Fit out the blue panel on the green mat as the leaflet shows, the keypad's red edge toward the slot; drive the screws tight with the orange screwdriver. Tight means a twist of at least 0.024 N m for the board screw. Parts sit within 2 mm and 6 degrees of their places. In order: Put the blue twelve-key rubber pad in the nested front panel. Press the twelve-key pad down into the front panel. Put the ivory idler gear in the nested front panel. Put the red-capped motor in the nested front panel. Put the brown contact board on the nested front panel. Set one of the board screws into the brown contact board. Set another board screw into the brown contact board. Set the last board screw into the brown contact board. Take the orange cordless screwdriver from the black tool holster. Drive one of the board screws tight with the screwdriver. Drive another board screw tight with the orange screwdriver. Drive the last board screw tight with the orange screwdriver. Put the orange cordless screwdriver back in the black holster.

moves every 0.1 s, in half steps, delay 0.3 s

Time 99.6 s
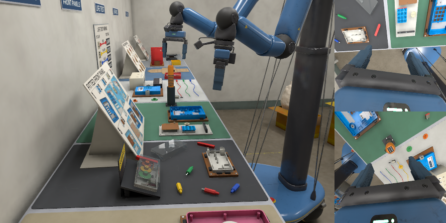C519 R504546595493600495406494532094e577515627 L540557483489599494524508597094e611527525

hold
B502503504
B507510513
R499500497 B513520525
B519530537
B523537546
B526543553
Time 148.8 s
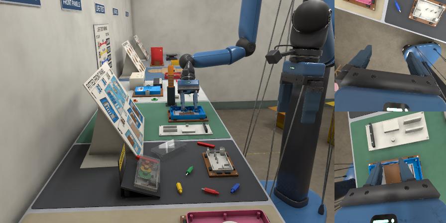C519 R519593528501582443400500498038e593533589 L573557405492599491488508599094e624527469

R536502417545500501500
R532502424541500500500
R526502435537500499500
R523508449528500499500
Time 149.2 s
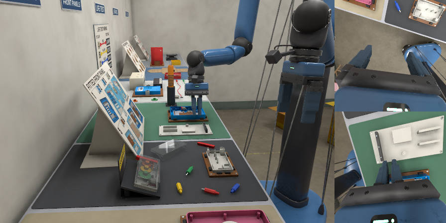C519 R526595511501596472400500497012e586532583 L573557405492599490488509599094e624527469

R517518464521500500500
R510526481
R504526493
R500516500500500500500
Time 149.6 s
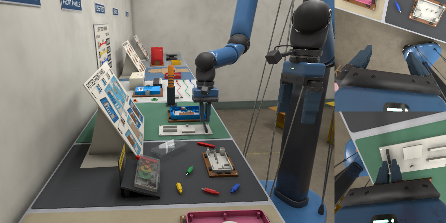C519 R532596498501600497400501497012e578528566 L573558405492599491488508599094e624527469

hold
hold
hold
hold
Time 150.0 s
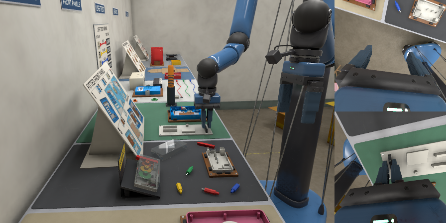C519 R533601496501600500400501497012e576526561 L573557405492599491488508599094e624527469

hold
R498500499
hold
hold
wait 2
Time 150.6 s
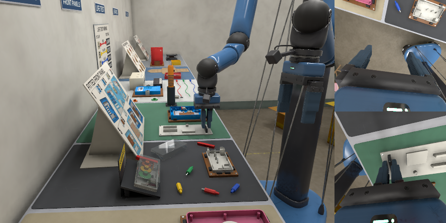C519 R532601496501600500400501497012e576526561 L573557405492599491488508599094e624527469

hold
R499498502500500500488
hold
R500500500
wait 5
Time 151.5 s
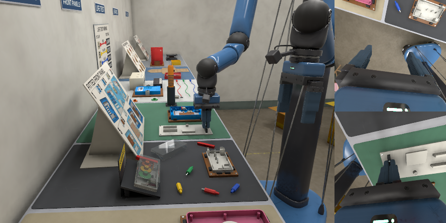C519 R532601496501600500400501497003e576525561 L573557405492599491488508599094e624527469

R500490500
R500480500
R499474502
R498474508
R492482519
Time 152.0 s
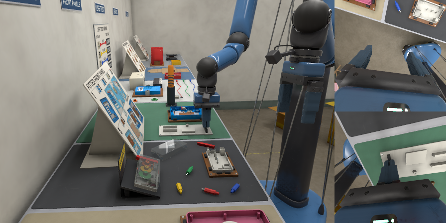C519 R532599496500600500400500497003e576526561 L573558405492599491488508599094e624527469

R485492528
R478496540
R471498555
R462500570
